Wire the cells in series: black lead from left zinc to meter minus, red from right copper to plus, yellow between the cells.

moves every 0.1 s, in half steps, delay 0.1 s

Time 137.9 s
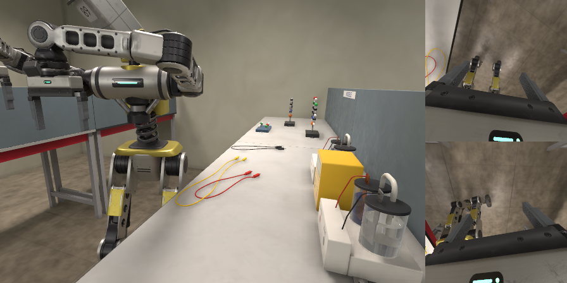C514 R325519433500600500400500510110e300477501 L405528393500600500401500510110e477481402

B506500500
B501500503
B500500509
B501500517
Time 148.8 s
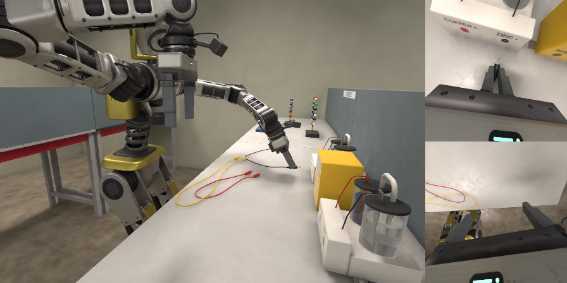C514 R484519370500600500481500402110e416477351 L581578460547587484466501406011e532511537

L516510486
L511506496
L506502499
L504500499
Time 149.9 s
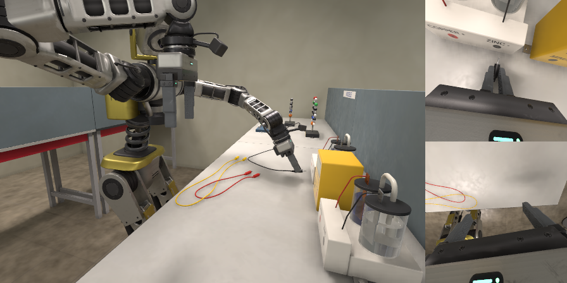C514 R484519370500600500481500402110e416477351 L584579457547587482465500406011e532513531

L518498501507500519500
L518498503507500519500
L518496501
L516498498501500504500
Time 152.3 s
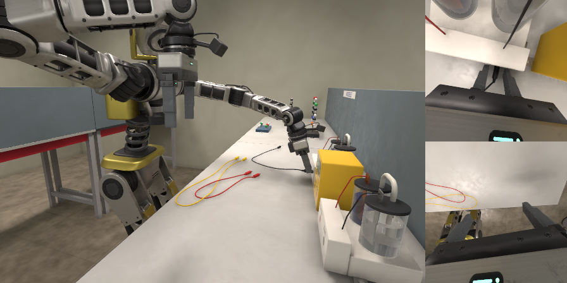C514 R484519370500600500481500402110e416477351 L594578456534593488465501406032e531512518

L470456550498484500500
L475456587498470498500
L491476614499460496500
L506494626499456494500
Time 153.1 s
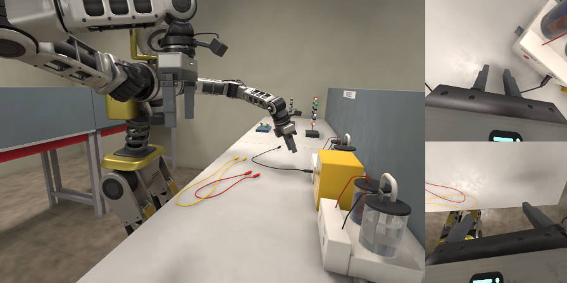C514 R484519370500600500481500402110e416477351 L591570498541591505512500401032e529505551

L511506633501456496500
L511504633503458496500
L509504631503458494500
L509504631503458494500
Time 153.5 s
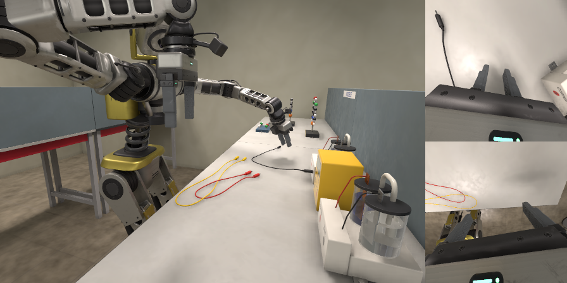C514 R484519370500600500481500402110e416477351 L593571526541589519543500410032e523505565

L509504633503458496500
L509504631505458497500e480496527
L507508620505460497500e487496518
L507510604505466497500
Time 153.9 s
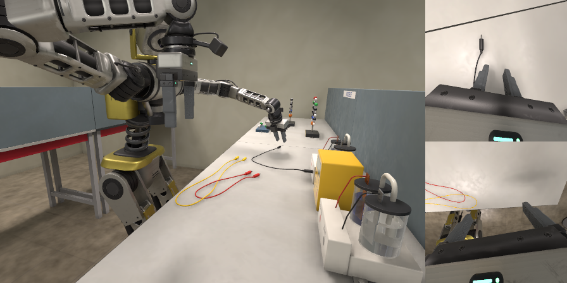C514 R484519370500600500481500402110e416477351 L595572555535588533569500428032e518505573

L504516571503476496500
L502520539502486498500
L500520516500492500500
L499514504500498500500
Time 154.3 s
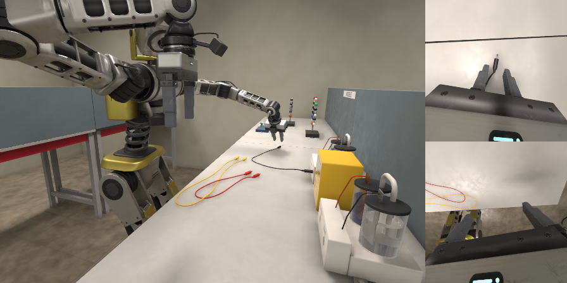C514 R484519370500600500481500402110e416477351 L596575568531586540579500439032e516506575

hold
L500504498
hold
hold
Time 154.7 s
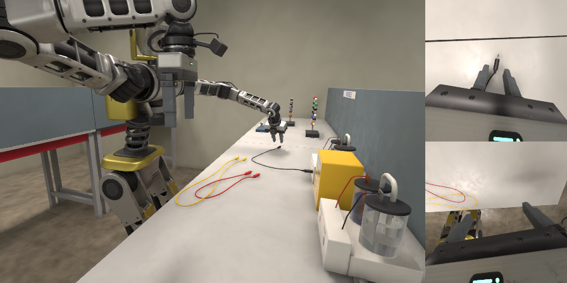C514 R484519370500600500481500402110e416477351 L596577568531586540580500440032e517506574

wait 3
L509514509
L515528518
L515536518
L510534512
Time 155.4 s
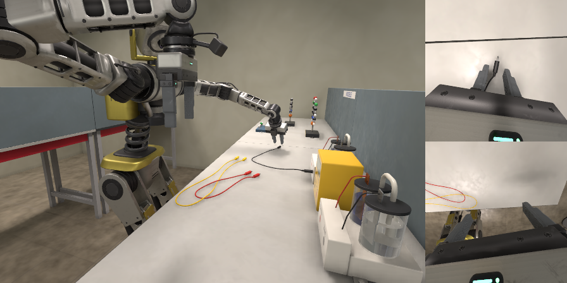C514 R484519370500600500481500402110e416477351 L597580570530586540580500440032e517508573

L505526505
L502518500
hold
hold
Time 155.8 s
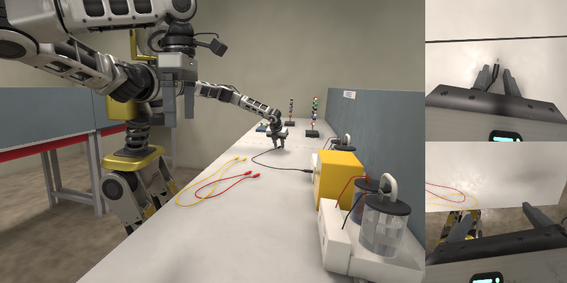C514 R484519370500600500481500402110e416477351 L599586572531587540580500440032e519511571

L500500500500500500468
hold
hold
hold
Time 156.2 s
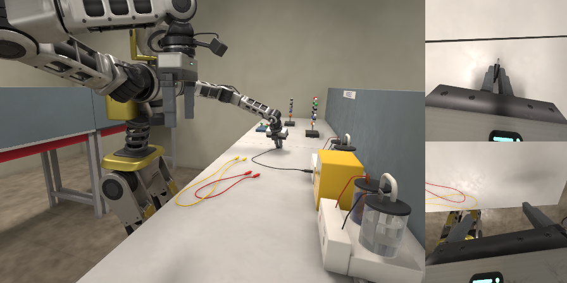C514 R484519370500600500481500402110e416477351 L599586572531586540580500440011e519511570

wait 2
L498478498500502500500
L497454490500508500500
L490444456500516500500
L482454418500524502500
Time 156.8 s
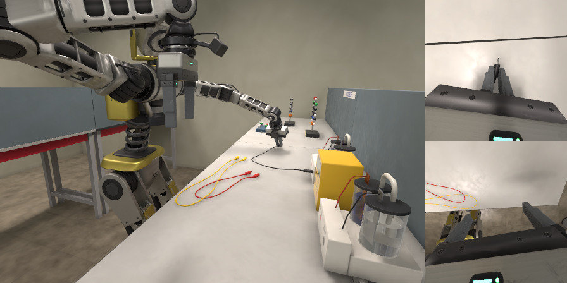C514 R484519370500600500481500402110e416477351 L599582571532586539578499438011e518509573

L476474391502530502500
L471492381500532500500
L468500374500532500500
L468502372500532500500
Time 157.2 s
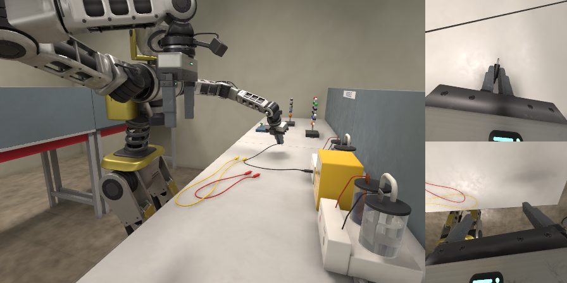C514 R484519370500600500481500402110e416477351 L594575549539586532564500423011e517506573

L470502372500532500500
L468502374500532502500e526502457
L468502374500532502500e530498450
L468502372498532500500
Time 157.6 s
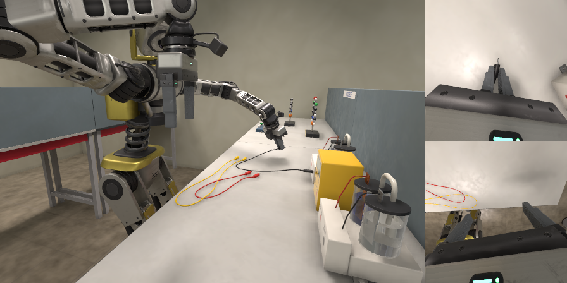C514 R484519370500600500481500402110e416477351 L587575522545586522543501410011e522506566

L468502372498532500500
L468500374500532500500
L468502374500532500500
L466502372500532502500
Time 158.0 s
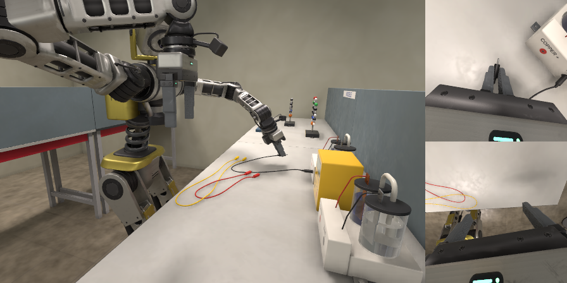C514 R484519370500600500481500402110e416477351 L580576495549587511521500402011e528507553

L466502372500532502500
L466500374500532500500
L466500374498530500500
L466500374498532500500
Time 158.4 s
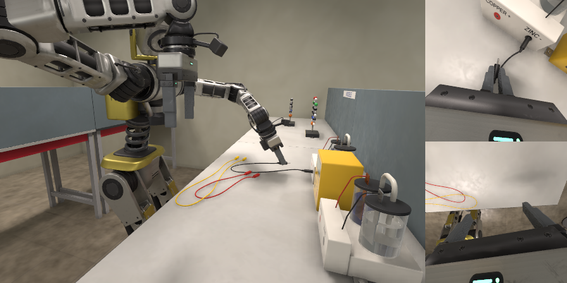C514 R484519370500600500481500402110e416477351 L572576467550587499497501400011e532509536

L466502372500532500500
L472502375500530500500
L496508390498526500500
L521512412498520500500
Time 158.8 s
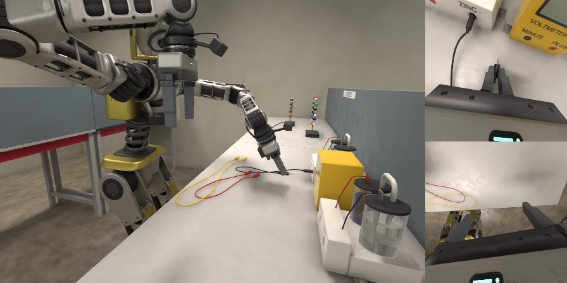C514 R484519370500600500481500402110e416477351 L565577440548587488474501403011e531511516

L532512444
L530508472500504500500
L524506491
L516504498
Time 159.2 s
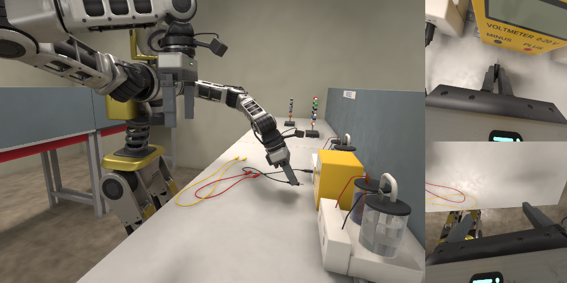C514 R484519370500600500481500402110e416477351 L570579426546587483465500406011e527513503

L508502499
L504500499
L502500500
hold
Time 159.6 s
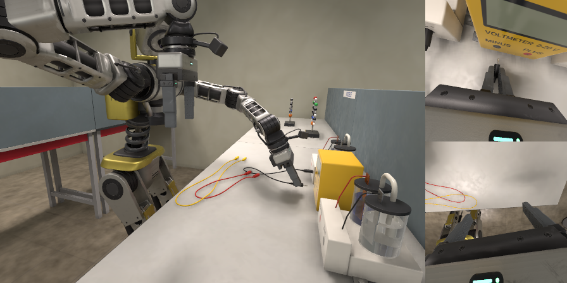C514 R484519370500600500481500402110e416477351 L572579426546587483465500406011e527513502

hold
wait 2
L512498502498500498500
L524498503
L526498504
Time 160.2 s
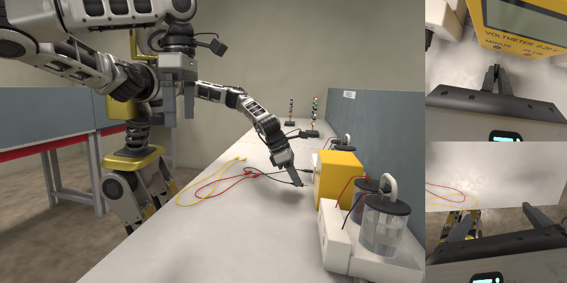C514 R484519370500600500481500402110e416477351 L573579426547587483465500406011e527514502

L520500501
L514500498
L513500496
L513498494
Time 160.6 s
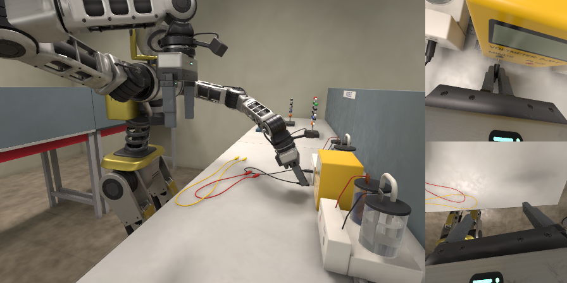C514 R484519370500600500481500402110e416477351 L578579426547586482465500406011e526514501

L515498494
L519498495
L523498493
L527496492
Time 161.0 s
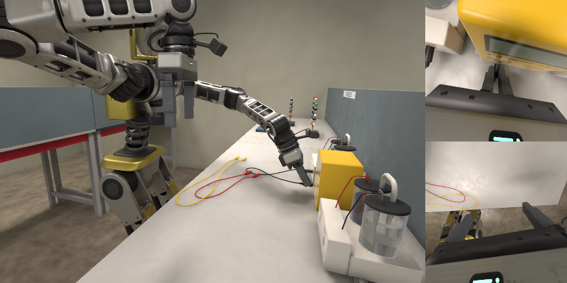C514 R484519370500600500481500402110e416477351 L580579425546587483465500406011e525514498

L532496491
L525494492
L525496494
L515498496
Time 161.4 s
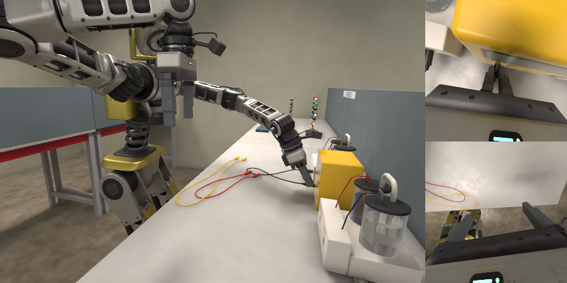C514 R483519370500600500481500402110e416477351 L582579424544588484465500406011e523514494

L506500501
L504500501
hold
hold
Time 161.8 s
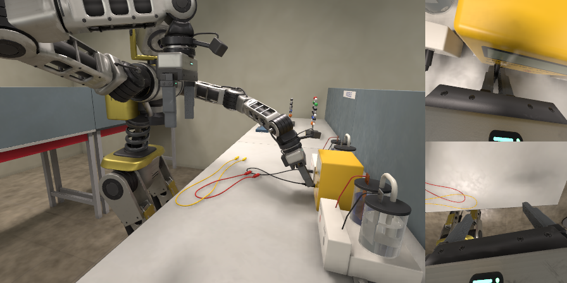C514 R484519370500600500481500402110e416477351 L582579424546587483465500406011e524514496

L500500500500500500500
hold
hold
hold
L500500500500500500521
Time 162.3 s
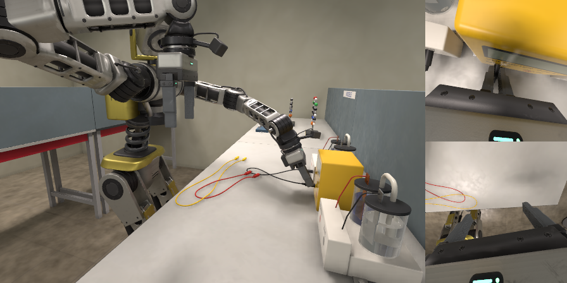C514 R484519370500600500481500402110e416477351 L582579424546587483465500406011e524514496

hold
hold
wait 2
L491486505500500498500
L480468513
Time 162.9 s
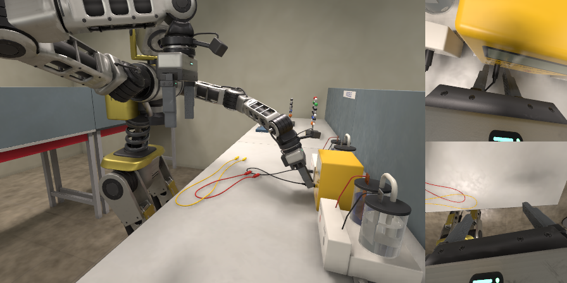C514 R484519370500600500481500402110e416477351 L582579424546587483465500406032e524514496

L468452538498498498500
L458442565498496500500
L460450593500494502500
L469464613500492502500
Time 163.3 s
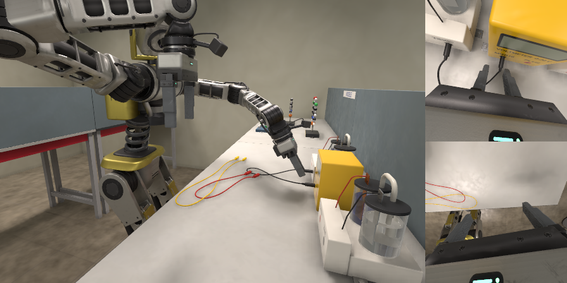C514 R484519370500600500481500402110e416477351 L577571430548586482466500406032e530508510

L476474622500492500500
L476476624502494500500
L476476624502494502500
L476476624500494502500
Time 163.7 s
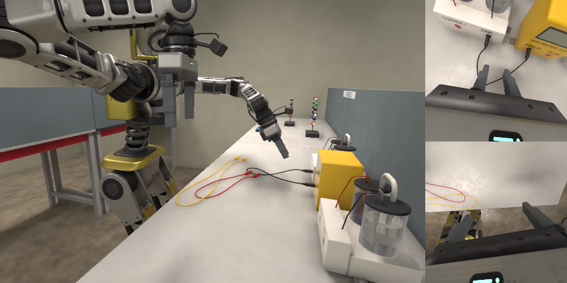C514 R484519370500600500481500402110e416477351 L569563457549586485471500404032e533501535

L476478624500492502500
L476478624502492500500
L478476624502494500500
L477476626502494502500
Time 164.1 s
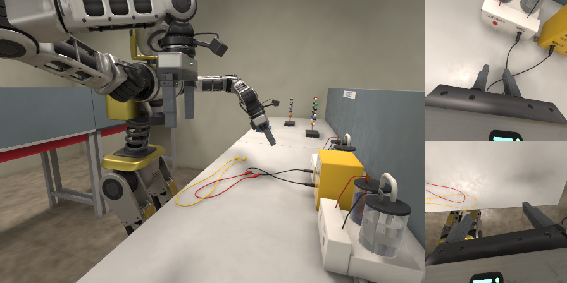C514 R484519370500600500481500402110e416477351 L564558483549586487476499403032e526498560

L475476626500494502500
L476476624500492500500
L476476622502492500500
L476476622502494500500
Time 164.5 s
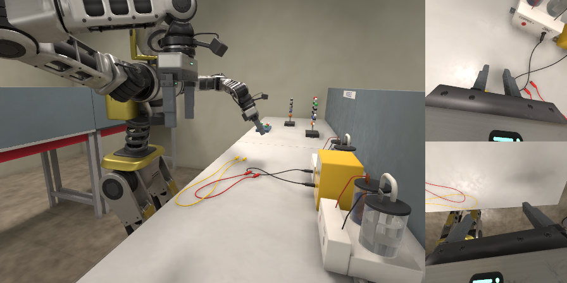C514 R484519370500600500481500402110e416477351 L559552510550586489480499402032e508496584

L478476624500494500500
L478476624500494500500
L476476622500492502500
L476476622502492502500
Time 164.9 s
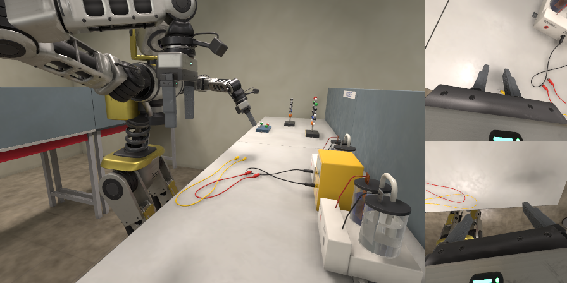C514 R484519370500600500481500402110e416477351 L554547536550586491484499401032e483497599

L477476618502494500500e393520515
L478478610500494500500
L483484586
L489490561502498500500
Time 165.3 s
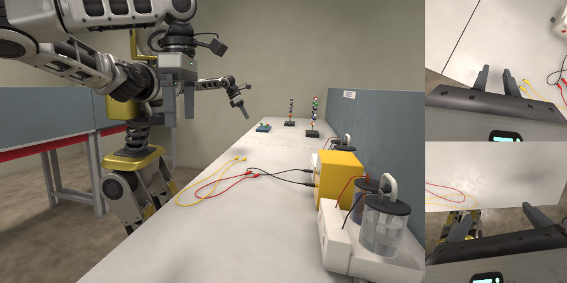C514 R484519370500600500481500402110e416477351 L549542561550586494489499401032e460501603

L495494532
hold
hold
L500500500
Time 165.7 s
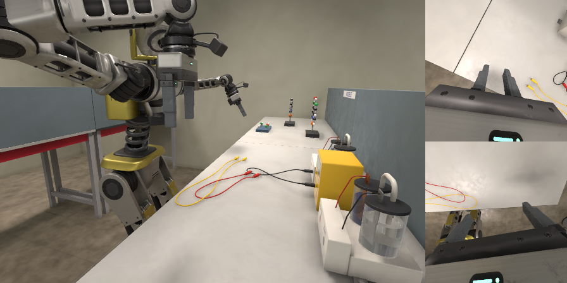C514 R484519370500600500481500402110e416477351 L547540570550586495490500400032e454502602

hold
R502502500
R506508499502500498500
R514516500505500497500e507518493
R524524502507498495500e512528488
R532534503507496493500e520538485
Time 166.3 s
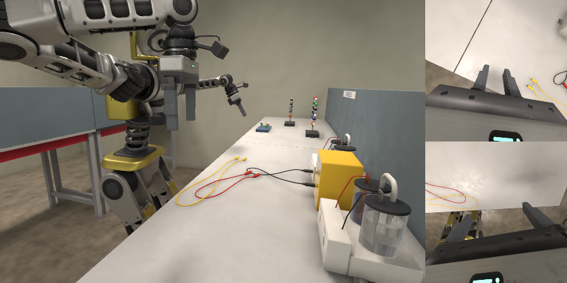C514 R485521370501600502481502402110e417479350 L547540570550586495490500400032e454502602

R542542506509496491500e525552481
R551550512512496490500e533558483
R560558521512492488500e541562484
R564564530512490488500e548566489
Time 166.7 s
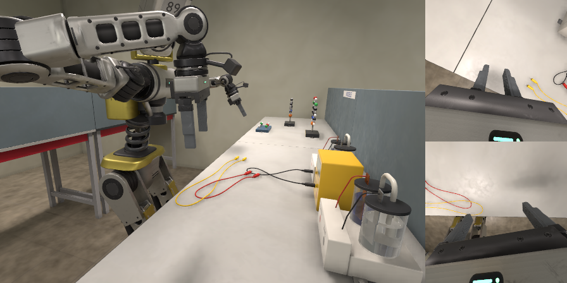C514 R494530372507599509484510402110e422489347 L547540570550586495490500400032e454502602

R573568543510488487500e558570490
R577570556510484487500e567570498 Le500502502
R583568571508480485500e578568505 L500502500
R583566585507478483500e581564512
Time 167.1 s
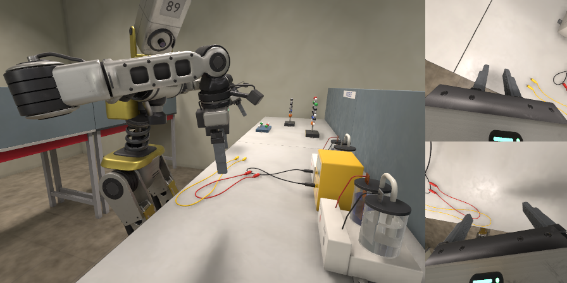C514 R509544380514597518495519402110e435504345 L547540570550586495490500400032e454502602

R579562598507474483500e586558521
R575556610503472482500e591552527
R569548619501470482500e594544536
R561540624499468482500e591536542
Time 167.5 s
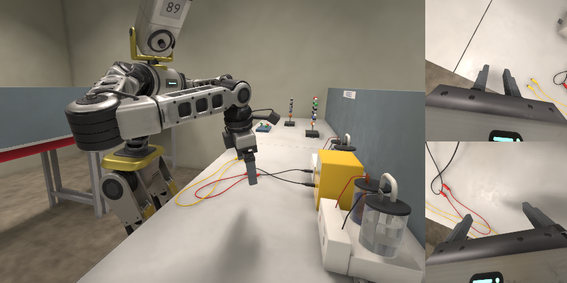C514 R526558401522594526516522404110e454517349 L547540570550586495490500400032e454502602

R550534627497466479500e586528547
R540528625497466479500e582520550
R531522620497468479500e573514551
R520516610495468479500e565508550
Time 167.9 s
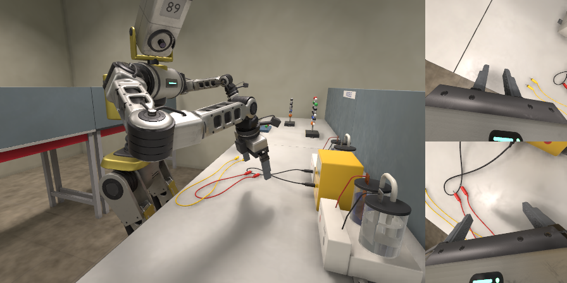C514 R538566428528591530542517411110e474524359 L547540570550586495490500400032e454502602

R514512599495470481500e556502547
R508508586496474483500e548500543
R504506571496478485500e539498538
R500506557496484487500e530498531
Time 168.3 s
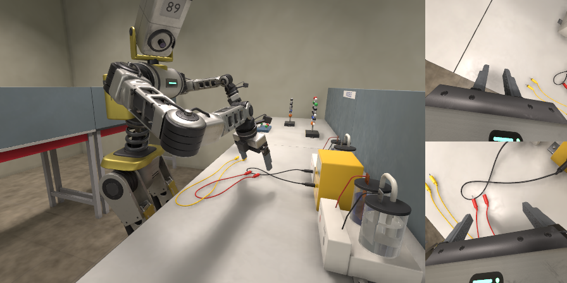C514 R541569450533588533562506422110e486525369 L547540570550586495490500400032e454502602

R500502540497488492500e519498521
R499502522499492496500e510498512
R501500508
R500500502
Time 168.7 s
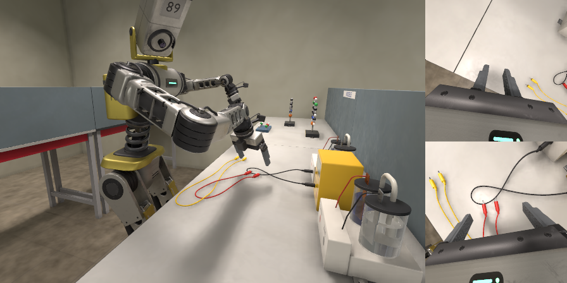C514 R541570459536587534570500428110e491524375 L547540570550586495490500400032e454502602

hold
hold
hold
R500516500502500500460
R500530500502500500460
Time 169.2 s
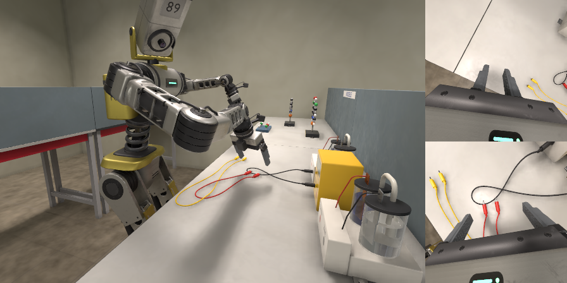C514 R541570459536587535570500428110e491524375 L547540570550586495490500400032e454502602

R500532500500500500460
R500524500500500498463
R500516500
R500510498
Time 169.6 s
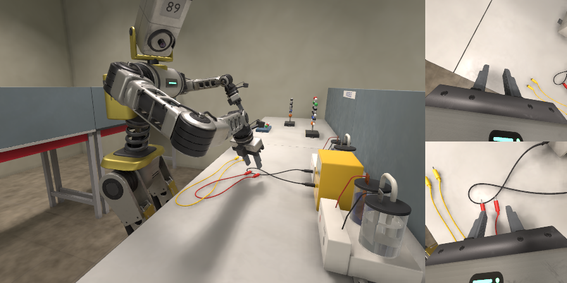C514 R541575459536586535570500429032e490527375 L547540570550586495490500400032e454502602

R500506500
R500504500
hold
hold
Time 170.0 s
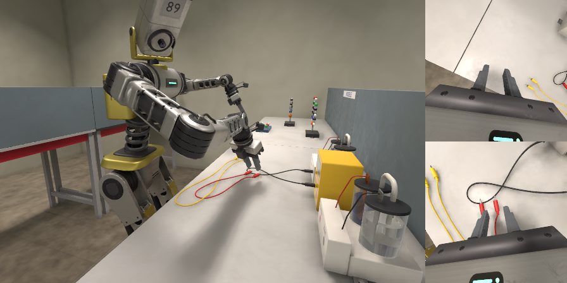C514 R541577459536586535570500428032e490528375 L547540570550586495490500400032e454502602

hold
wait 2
R507514509500500502493
R516528516
R516536516
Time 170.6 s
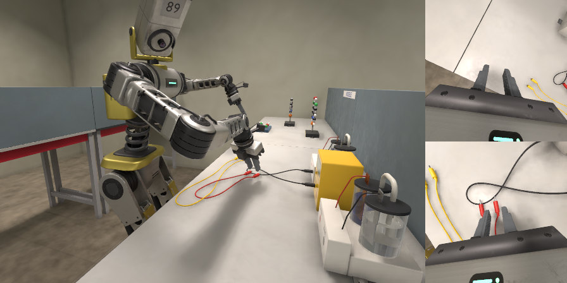C514 R542579460535587535570501428025e490528376 L547540570550586495490500400032e454502602

R511534510
R503526505
R500518502
hold
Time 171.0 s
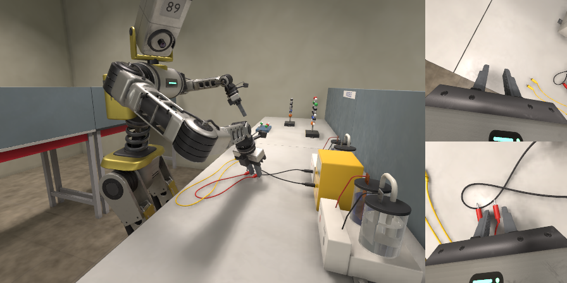C514 R544585462535587535570501429025e491531379 L547540570550586495490500400032e454502602

hold
hold
R500500500498500500475
hold
hold
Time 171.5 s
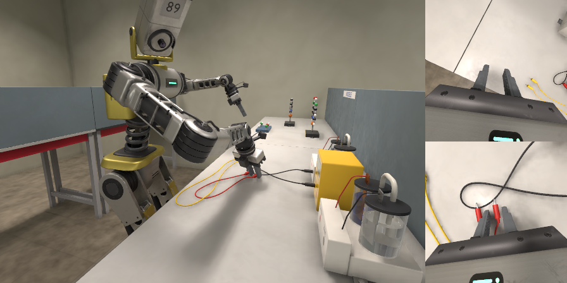C514 R544586462535587535570500428014e491532380 L547540570550586495490500400032e454502602

hold
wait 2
R503478496500504500500
R504456488500510500500
R506446456500524500500
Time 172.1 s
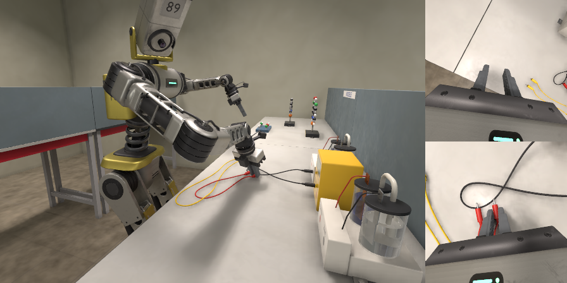C514 R544585462536587534569500428011e491531379 L547540570550586495490500400032e454502602

R508454420500540500500
R510472390502548500500
R510492376500550500500
R511502370500550502500
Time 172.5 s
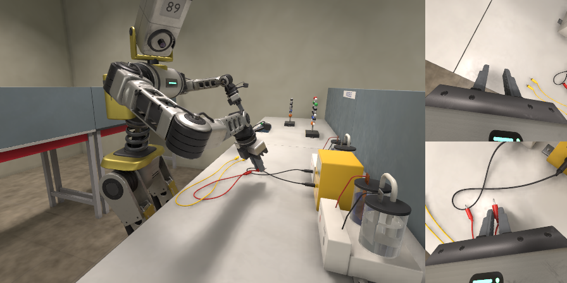C514 R546575447544587524548500413011e486526371 L547540570550586495490500400032e454502602

R511502370500550500500
R511502368500550500500
R509502368498550500500
R509502370498550500500
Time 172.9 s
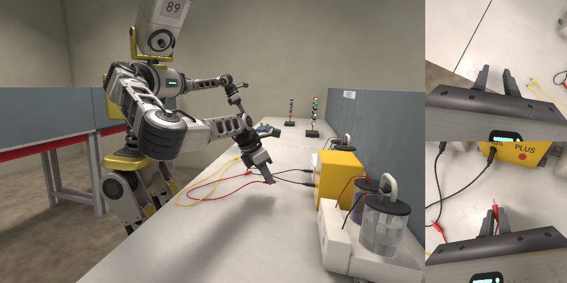C514 R548576419549587507513501401011e474524360 L547540570550586495490500400032e454502602

R509504372500548500500
R515506385500544500500
R520510402500538500500
R523512437500526500500
